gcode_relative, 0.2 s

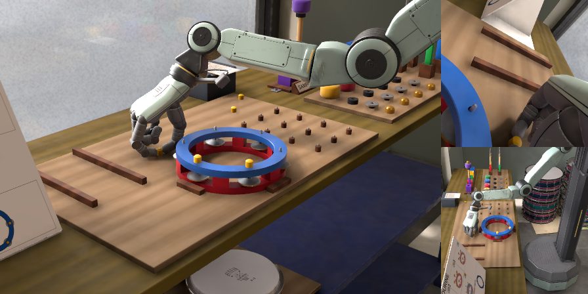R 713 310 789, 0 1 -100, 44 90 1, 3, tips 22 39 128, 24 69 130, 8 53 88, -14 49 79. Camera -97 1175 1320, 55 -74 -40, -80 -60 1

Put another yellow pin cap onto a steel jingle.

G91 G1 X0.0 Y0.2 Z3.2 A0.0 B0.0 C0.0 S0.1
M100 (thumb) 1.1 1.5 -0.3
M100 (index) 0.5 -1.0 -0.1
M100 (middle) 0.0 0.0 -1.5
M100 (ring) 0.0 0.0 -2.0
